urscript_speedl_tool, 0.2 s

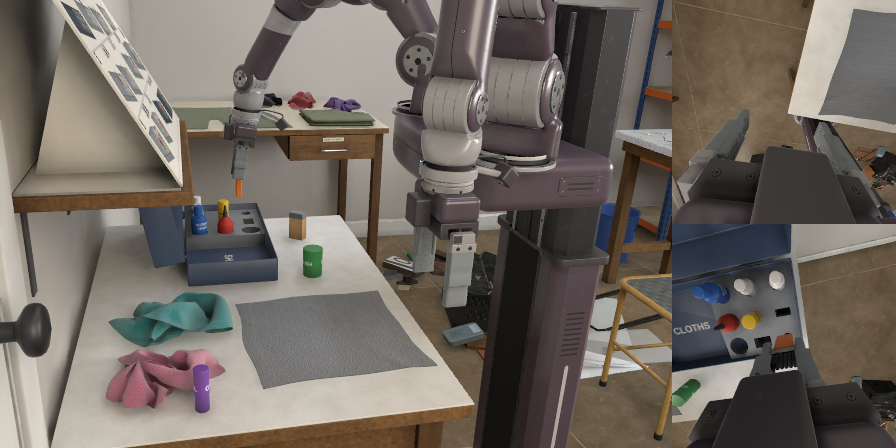R -222 432 1516, -15 99 -3, -23 0 97, 31. L 143 352 763, 0 100 0, -24 0 97, 94. Base. Camera 574, 1 35 94, 100 -3 0

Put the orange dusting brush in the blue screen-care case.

speedl(in_tool([0.130, 0.012, 0.042, 0.01, 0.01, 0.02]), a=5) # right
rq_move(178) # right
speedl(in_tool([0.000, 0.000, 0.000, 0.00, 0.00, 0.00]), a=5) # left
rq_move(0) # left
set_base([0.000, 0.000, 0.00])
